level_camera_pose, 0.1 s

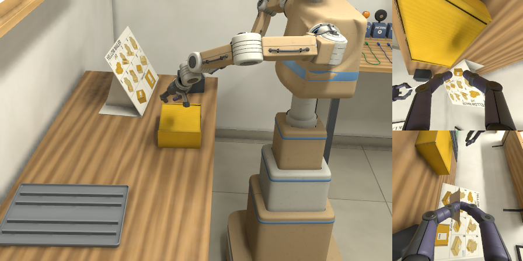R 59 889 2163, -77 16 -62, -18 -98 -2, 0, tips 0 -2 144, 0 8 145. L -70 872 1794, -31 74 59, -89 0 -46, 20, tips 0 18 146, 0 -18 146. Base. Camera 1048, 2 49 87, 100 -3 0
R515722791423516438482402498000t500500500i500500500 L483718698469574559411500454020t500500500i500500500 B500500500

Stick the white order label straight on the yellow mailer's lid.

R512722776421517441481402498000t500526481i500460470
